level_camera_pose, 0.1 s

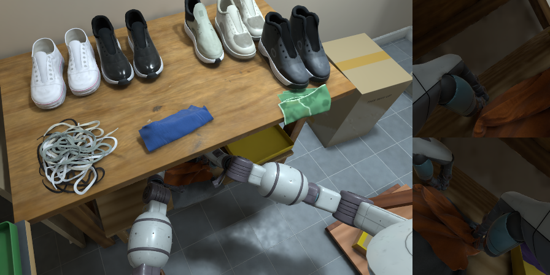R 22 1093 608, -15 96 23, -53 -27 80, 0, tips 21 46 154, 33 62 155, 6 59 154. L -194 1113 623, -11 83 54, 16 56 -82, 0, tips 21 -53 152, 31 -63 155, 6 -59 153. Base. Camera 1495, 1 83 56, 100 -1 0
R506773402485596523447473580000t500500500i500500500m500500500 L452778406489583554516556418000t500500500i500500500m500500500 B500500500

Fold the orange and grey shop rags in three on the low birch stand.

R506774402t503527489i496481492m501493495 L449778405t503477490i498517492m501506496
